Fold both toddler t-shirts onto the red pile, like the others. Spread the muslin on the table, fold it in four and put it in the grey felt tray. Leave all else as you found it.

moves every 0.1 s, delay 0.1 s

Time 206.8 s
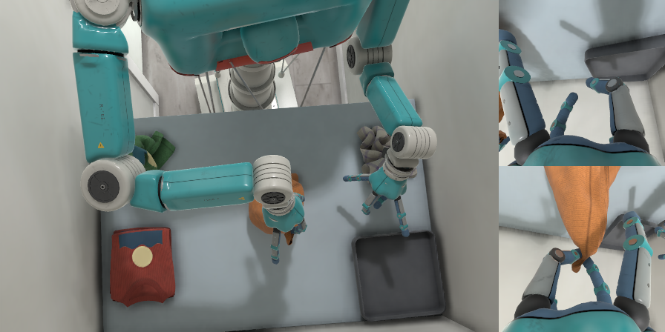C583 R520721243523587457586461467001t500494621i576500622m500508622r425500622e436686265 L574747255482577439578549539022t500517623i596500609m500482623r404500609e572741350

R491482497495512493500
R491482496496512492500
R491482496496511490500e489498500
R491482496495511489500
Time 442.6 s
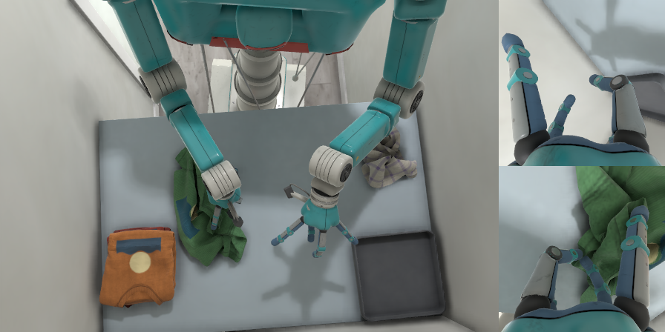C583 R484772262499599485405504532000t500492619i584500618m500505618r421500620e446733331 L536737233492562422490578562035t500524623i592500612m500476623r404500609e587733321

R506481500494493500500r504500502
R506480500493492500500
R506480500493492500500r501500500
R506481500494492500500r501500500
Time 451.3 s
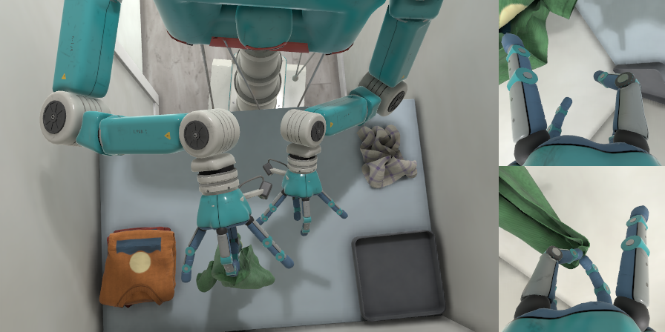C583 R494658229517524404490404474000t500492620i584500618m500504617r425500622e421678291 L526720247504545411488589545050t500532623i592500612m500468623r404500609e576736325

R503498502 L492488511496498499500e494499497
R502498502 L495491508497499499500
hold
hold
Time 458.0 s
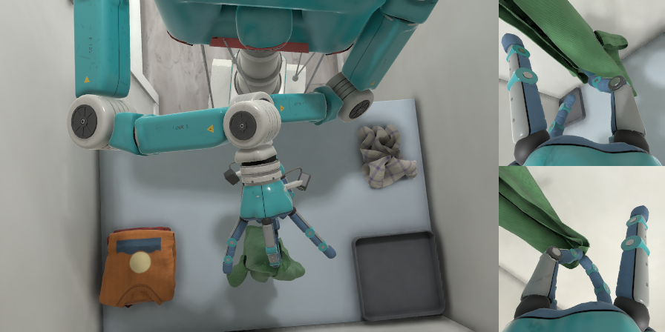C583 R509658232518524405491404474000t500492620i584500618m500504617r425500622e434675289 L510707249516532406402497482030t500522623i592500612m500478623r404500609e558731320

L509503494500509503500t500485494i502500498m500520491r501500501
L508503494500509503500t500505504i505500496m500493505r497500497
L508503494500509503500t500497499i504500497m500505499r498500498
L508503494500509503500t500508504m500489506r497500497
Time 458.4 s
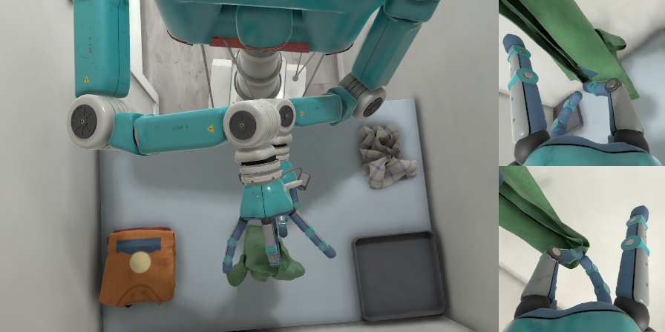C583 R509658232518524405491404474000t500492620i584500618m500504617r425500622e434675290 L513709246502532405400493496010t500513621i592500612m500490619r406500611e567734322

L508503495500508503500i503500497m500493503
L507502496499507502500
L505501497499505502500
L503500498500503501500
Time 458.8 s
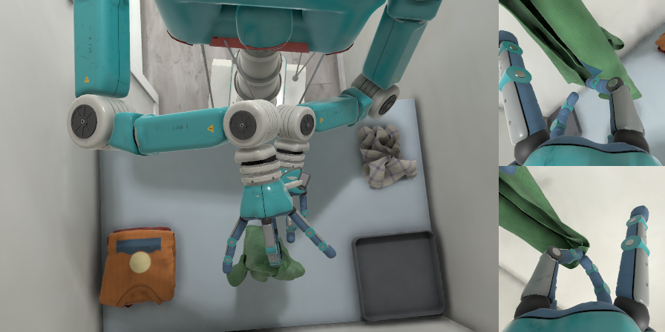C583 R509658232518525405491404474000t500492620i584500618m500504617r425500622e434675290 L516710243491531405401490506022t500518623i595500609m500483623r407500612e573735322

L502499499500502501500
hold
L500499501500500500500
hold
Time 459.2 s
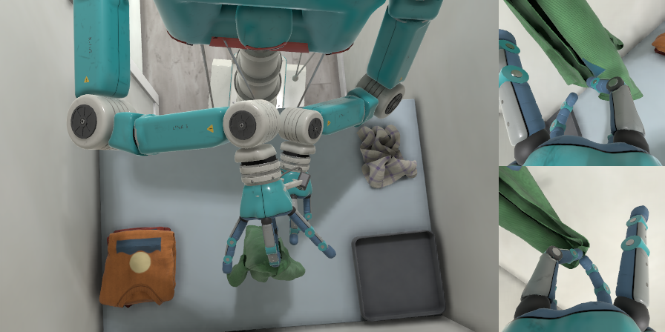C583 R509658232518525405491404474000t500492620i584500618m500504617r425500622e434675290 L517710243487531406401488509024t500519623i596500608m500482623r407500612e576735323

hold
L500500500
L500500498
L500501495
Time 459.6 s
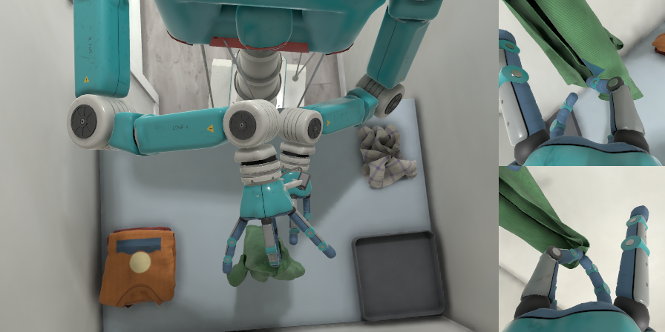C583 R509658232518524405491404474000t500492620i584500618m500504617r425500622e434675290 L517711242488531406401488509024t500519623i596500608m500482623r407500612e576735323

L500501492
L500502491e503497493
L501502490
L502502490500500499500
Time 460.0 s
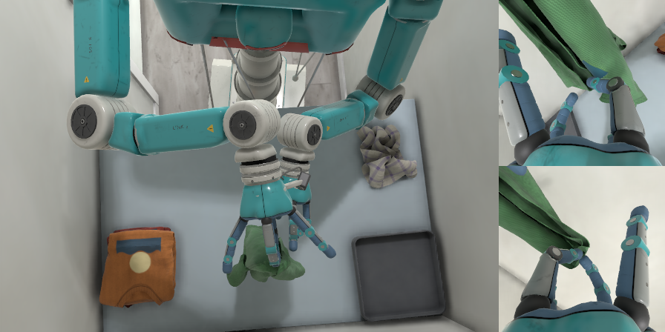C583 R509658232518525405491404474000t500492620i584500618m500504617r425500622e434675289 L517712239488531406401488509024t500519623i596500608m500482623r407500612e576734320

L503501490
L503501491
L504500492
L504500494
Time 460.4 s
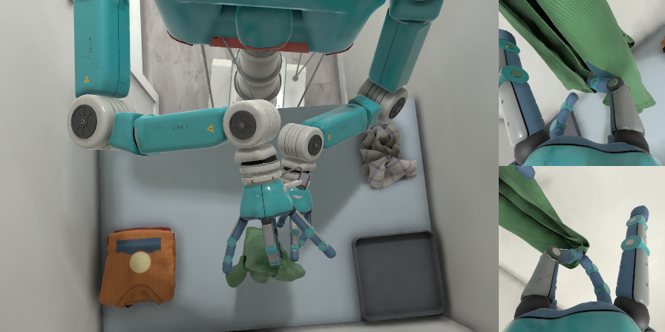C583 R509658232518524405491404474000t500492620i584500618m500504617r425500622e434675289 L518713234488531406401489509024t500519623i596500608m500482623r407500612e577733319

L502499496
L501499499
hold
hold
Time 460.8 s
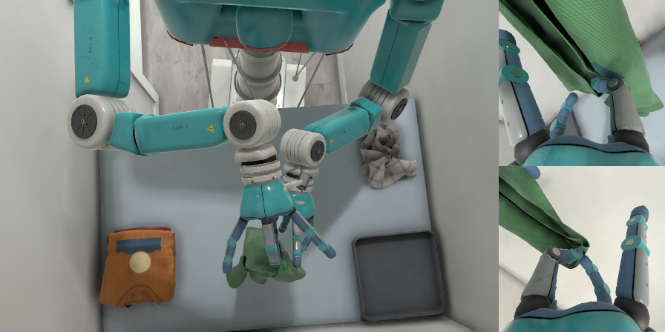C583 R509658232518524405491404474000t500492620i584500618m500504617r425500622e434675289 L519713232488531406401489509024t500519623i596500608m500482623r407500612e577732318

hold
hold
hold
hold
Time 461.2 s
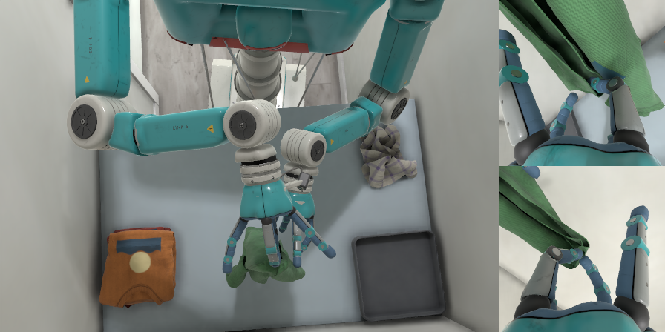C583 R509658232518525405491404474000t500492620i584500618m500504617r425500622e434675289 L519713232488531406401489509024t500519623i596500608m500482623r407500612e577733318

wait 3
Lt500495500m500505500
L499498500
Lt500495500m500505500
Lt500495500m500505500
L499498501t500495500m500505500
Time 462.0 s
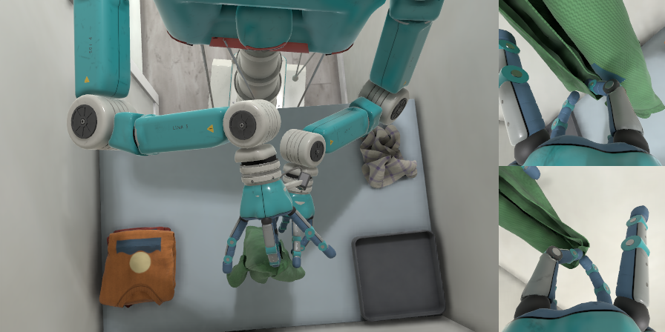C583 R509658232518525405491404474000t500492620i584500618m500504617r425500622e434675289 L519713232488531406401489509013t500513623i596500608m500487623r407500612e577732318

L499498501500501501500t500495500m500505500
Lt500495500m500506500
L500499500t500495500m500506500
L499499500t500495500m500506500
